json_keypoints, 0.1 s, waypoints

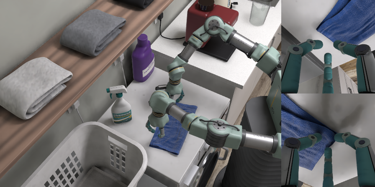R 525 -304 878, 2 5 -100, -34 -94 -5, 31, tips 0 -24 147, 20 12 146, -20 12 146. L 624 -45 973, 2 0 -100, -65 -76 -1, 26, tips 0 21 146, 18 -11 146, -18 -11 147. Camera 677 857 2325, 1 -65 -76, -100 2 -4
{"right": {"points": [522.9, -310.3, 998.3, 534.3, -280.4, 879.9, 516.7, -328.3, 877.1], "thumb": [0.0, -23.6, 146.5], "index": [20.3, 11.7, 146.0], "middle": [-20.4, 12.0, 146.3]}, "left": {"points": [621.0, -44.2, 1093.3, 608.8, -62.5, 973.1, 638.7, -27.1, 973.6], "thumb": [0.0, 21.2, 146.4], "index": [18.3, -10.6, 146.2], "middle": [-18.0, -11.0, 147.0]}}

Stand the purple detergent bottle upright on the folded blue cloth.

{"right": {"points": [521.5, -310.4, 1028.3, 533.9, -281.3, 909.9, 517.0, -327.4, 907.0], "thumb": [0.0, -22.9, 146.3], "index": [19.3, 11.7, 147.0], "middle": [-19.9, 11.5, 146.2]}, "left": {"points": [621.0, -43.2, 1093.4, 608.7, -61.7, 973.2, 638.9, -26.0, 973.7], "thumb": [0.0, 21.8, 146.7], "index": [19.0, -11.3, 147.0], "middle": [-17.9, -11.0, 147.0]}}
